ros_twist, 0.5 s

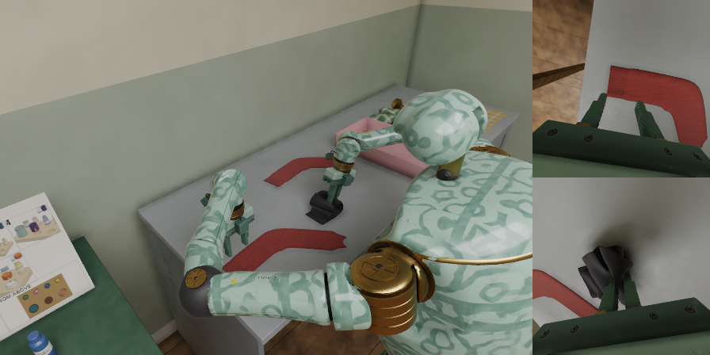R 510 -217 31, 5 29 -95, -17 -94 -30, 11. L 537 202 96, -1 0 -100, 0 -100 0, 50. Base. Camera -35 614 789, 60 -57 -56, -71 -70 -5

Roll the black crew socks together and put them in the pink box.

right_twist: {linear: {x: 0.001, y: 0.015, z: 0.017}, angular: {x: -0.51, y: 0.08, z: 0.02}}
right_gripper: {position: 0.005}
left_twist: {linear: {x: 0.000, y: 0.000, z: 0.000}, angular: {x: 0.00, y: 0.00, z: 0.00}}
left_gripper: {position: 0.050}
cmd_vel: {linear: {x: 0.000, y: 0.000}, angular: {z: 0.000}}
